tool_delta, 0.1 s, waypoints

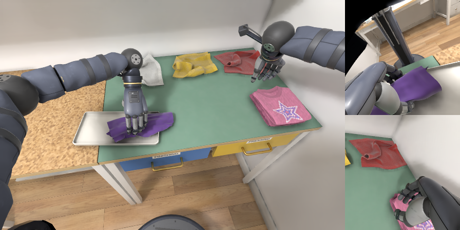R 322 416 512, -8 100 -1, 71 6 71, 21, tips 15 29 124, 21 65 125, 4 65 126, -13 65 121, -28 67 110. L -156 499 350, -21 97 -8, -29 2 96, 53, tips 16 -13 125, 21 -81 125, 4 -81 125, -12 -80 121, -27 -77 109. Base. Head 5 52. Camera 1348, 0 79 62, 100 0 0

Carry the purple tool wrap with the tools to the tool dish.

R500500500500500499501t500500500m500500500r500501500l500499500 L527525505495498518486t501478497i500512499m500505499r500502500l500500500 B499500500 E497498
